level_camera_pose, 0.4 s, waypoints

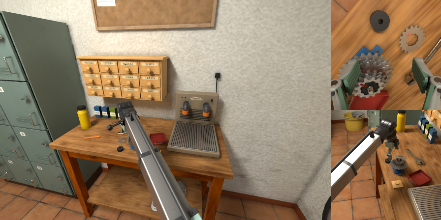R -246 504 734, -14 95 26, -58 -30 76, 79. Base. Camera 606, 0 41 91, 100 0 0
R439626434486595526442470576079 B500500500

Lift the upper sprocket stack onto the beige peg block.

R453626436498600503445496584079
